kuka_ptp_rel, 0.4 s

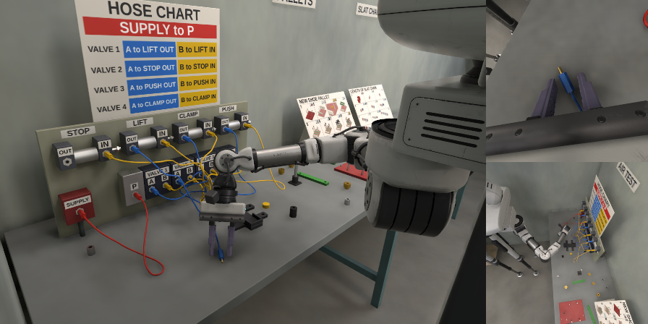R joints 58 85 -99 116 -70 78 -80, 602 75 17, -33 34 -88, 72 69 0, 33. Torso joints 611. Base. Camera 100 468 504, 69 -63 -36, -67 -74 2

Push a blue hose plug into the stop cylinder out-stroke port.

GRIP(0.0)
